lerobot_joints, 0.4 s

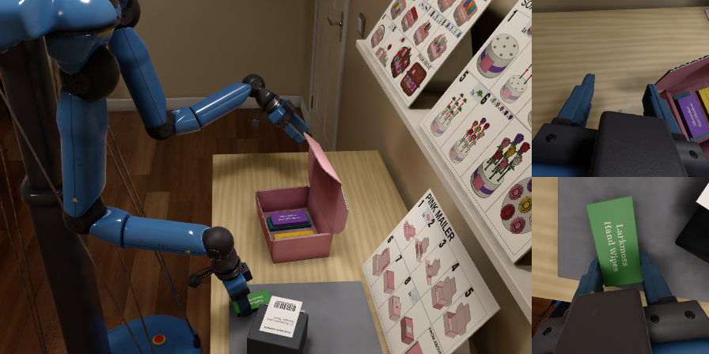R joints 16 -17 107 9 -78 -34, 371 -264 28, 24 8 -97, 31 -95 0, 49. L joints 22 7 102 32 -72 -41, 603 307 202, 70 -25 -67, -34 -94 1, 65. Torso joints 793. Base. Camera 321 -1268 1049, 9 84 -54, 100 -10 1
{"right_j1.pos": 15.7, "right_j2.pos": -17.3, "right_j3.pos": 107.5, "right_j4.pos": 8.6, "right_j5.pos": -77.8, "right_j6.pos": -34.5, "right_grip.pos": 52, "left_j1.pos": 22.0, "left_j2.pos": 7.4, "left_j3.pos": 101.6, "left_j4.pos": 31.5, "left_j5.pos": -72.2, "left_j6.pos": -41.1, "left_grip.pos": 69, "t1.pos": 793.2, "forward.pos": 0.0, "left.pos": 0.0, "turn_left.pos": 0.0}

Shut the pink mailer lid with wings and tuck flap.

{"right_j1.pos": 15.6, "right_j2.pos": -17.7, "right_j3.pos": 116.6, "right_j4.pos": 8.4, "right_j5.pos": -86.4, "right_j6.pos": -33.1, "right_grip.pos": 44, "left_j1.pos": 22.0, "left_j2.pos": 7.4, "left_j3.pos": 101.6, "left_j4.pos": 31.5, "left_j5.pos": -72.2, "left_j6.pos": -41.1, "left_grip.pos": 69, "t1.pos": 793.2, "forward.pos": 0.0, "left.pos": -0.1, "turn_left.pos": 0.0}
